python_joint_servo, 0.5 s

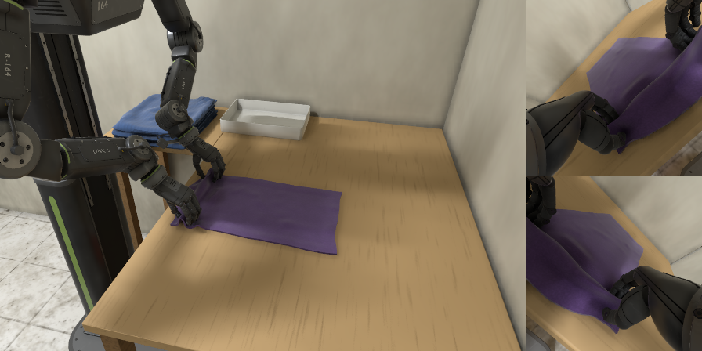R joints 1 33 -78 99 -34 -62 92, 245 -82 13, 2 1 -100, 100 6 2, 23, tips 13 25 103, 17 59 104, 3 61 104, -11 63 102, -23 64 92. L joints 4 36 -83 100 -35 -62 96, 241 99 13, 3 -1 -100, -100 8 -3, 23, tips 13 -25 102, 18 -60 105, 3 -62 104, -11 -63 103, -23 -65 92. Torso joints 940. Base. Camera 610 -766 612, -19 82 -54, 97 23 0
right.servo_j([0.021, 0.568, -1.361, 1.724, -0.594, -1.077, 1.605])
right.gripper.move(0.023)
right.move_thumb(0.013, 0.025, 0.103)
right.move_index(0.017, 0.059, 0.104)
right.move_middle(0.003, 0.061, 0.104)
right.move_ring(-0.011, 0.063, 0.102)
right.move_little(-0.023, 0.064, 0.092)
left.servo_j([0.072, 0.628, -1.446, 1.743, -0.602, -1.076, 1.677])
left.gripper.move(0.023)
left.move_thumb(0.013, -0.025, 0.102)
left.move_index(0.018, -0.060, 0.105)
left.move_middle(0.003, -0.062, 0.104)
left.move_ring(-0.011, -0.063, 0.103)
left.move_little(-0.023, -0.065, 0.092)
torso.move(0.940)
base.move(0.000, 0.000, 0.000)

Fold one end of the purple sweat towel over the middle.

right.servo_j([0.033, 0.562, -1.355, 1.713, -0.567, -1.069, 1.590])
right.gripper.move(0.020)
right.move_thumb(0.013, 0.031, 0.101)
right.move_index(0.017, 0.056, 0.104)
right.move_middle(0.003, 0.060, 0.105)
right.move_ring(-0.011, 0.057, 0.102)
right.move_little(-0.023, 0.060, 0.092)
left.servo_j([0.082, 0.621, -1.440, 1.730, -0.586, -1.066, 1.668])
left.gripper.move(0.020)
left.move_thumb(0.013, -0.031, 0.101)
left.move_index(0.018, -0.055, 0.104)
left.move_middle(0.003, -0.060, 0.104)
left.move_ring(-0.011, -0.057, 0.102)
left.move_little(-0.023, -0.059, 0.092)
